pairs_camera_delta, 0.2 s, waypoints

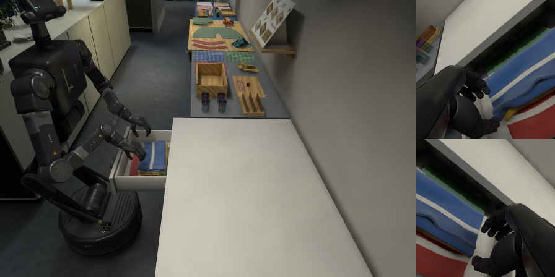R -381 99 1394, 9 79 61, 100 -9 -2, 42, tips 15 18 124, 21 75 125, 4 76 125, -12 76 122, -27 78 109. L -390 -22 1551, 8 79 61, -100 9 2, 42, tips 15 -18 124, 21 -75 125, 4 -75 125, -12 -75 121, -28 -78 110. Base. Camera 1731, 4 -79 -61

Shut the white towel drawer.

R: position x=+0 y=-4 z=-2 rotation rx=+0.1 ry=+0.3 rz=-0.5 grip=-1 thumb thumb_x=+0 thumb_y=+0 thumb_z=+0 index index_x=+0 index_y=+0 index_z=+0 middle middle_x=+0 middle_y=+0 middle_z=+0 ring ring_x=+0 ring_y=+0 ring_z=+0 little little_x=+0 little_y=+0 little_z=+0 | L: position x=+0 y=-2 z=-3 rotation rx=+0.1 ry=+0.3 rz=-0.5 grip=-1 thumb thumb_x=+0 thumb_y=+0 thumb_z=+0 index index_x=+0 index_y=-1 index_z=+0 middle middle_x=+0 middle_y=-1 middle_z=+1 ring ring_x=+0 ring_y=+0 ring_z=+0 little little_x=+0 little_y=+0 little_z=+0 | base forward=+0 left=+0 turn_left=+0.0
